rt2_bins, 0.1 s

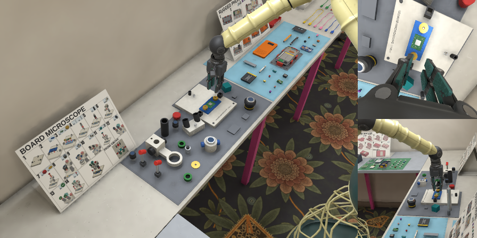R 753 -468 107, 0 2 -100, 91 -41 0, 30. Camera 677 794 1204, 13 -67 -73, -98 -20 0

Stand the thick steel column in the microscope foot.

0 131 116 143 128 130 132 176
